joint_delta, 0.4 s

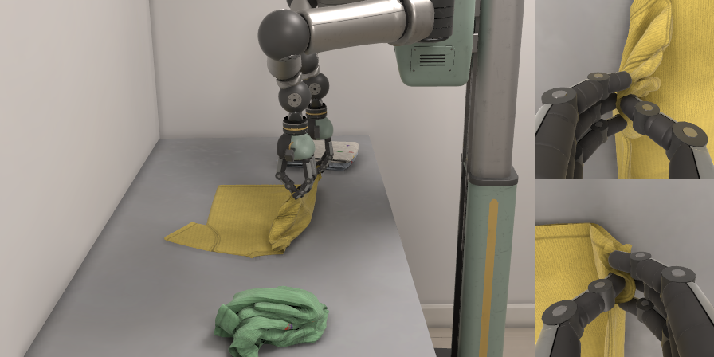R joints 89 30 -125 126 -61 -19 -3, 332 -145 77, -2 -1 -100, -100 -6 2, 0, tips 0 -8 145, 23 -4 144, 0 9 149, -23 -1 144. L joints 91 40 -116 128 -69 -15 -14, 364 175 123, 0 0 -100, 99 -15 0, 0, tips 0 5 143, 23 -4 144, 0 -12 147, -23 -4 144. Torso joints 833. Base. Camera 200 1886 763, 13 -93 -33, -99 -13 -3

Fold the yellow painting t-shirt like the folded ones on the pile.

R495500487516509477510501t500513494i500500500m500486495r500500499 L494521479575493456600500t500493497i500501500m500509497r500500500 T503 B500500500
